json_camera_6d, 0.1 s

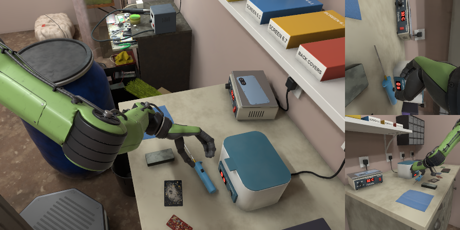R 83 131 812, 46 88 8, 84 -46 28, 42, tips 15 18 124, 21 75 126, 4 75 125, -12 77 122. Camera 728, 0 -70 -71
{"arm": {"position": [0.083, 0.131, 0.812], "rotation": [-0.285, 0.067, 0.956, 0.840, -0.463, 0.283], "gripper": 0.042, "thumb": [0.015, 0.018, 0.124], "index": [0.021, 0.075, 0.126], "middle": [0.004, 0.075, 0.125], "ring": [-0.012, 0.077, 0.122]}}

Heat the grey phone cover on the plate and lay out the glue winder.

{"arm": {"position": [0.087, 0.149, 0.800], "rotation": [-0.228, 0.060, 0.972, 0.867, -0.442, 0.230], "gripper": 0.043, "thumb": [0.015, 0.018, 0.125], "index": [0.021, 0.075, 0.126], "middle": [0.004, 0.075, 0.125], "ring": [-0.012, 0.077, 0.122]}}
